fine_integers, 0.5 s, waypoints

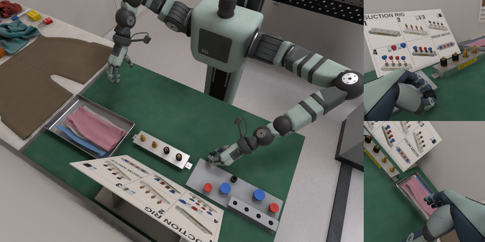R 430 -246 176, -1 0 -100, 100 1 -1, 81, tips 12 -11 103, 18 88 105, 4 90 105, -11 90 102. L 500 201 29, 6 -64 -77, -99 6 -13, 14, tips 13 -26 104, 20 -51 105, 5 -54 105, -9 -36 47. Base. Camera 832 267 802, -45 -27 -85, -51 86 -1
43016,-24627,17626,-22018,-22279,85,8060,1217,-1062,10294,1775,8809,10459,356,8969,10519,-1066,9018,10224,50048,20058,2929,17472,-19499,7643,1408,1263,-2585,10405,1977,-5119,10478,501,-5388,10454,-869,-3615,4721,0,0,0

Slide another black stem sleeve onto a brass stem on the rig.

43016,-24603,17632,-22015,-22277,75,8060,1223,-1070,10292,1786,8944,10381,385,8933,10487,-1059,9013,10229,49558,19536,3377,18948,-21299,5191,0,1282,-3474,10107,1877,-4822,10377,508,-4692,10155,-868,-3623,4723,-11,-26,-2
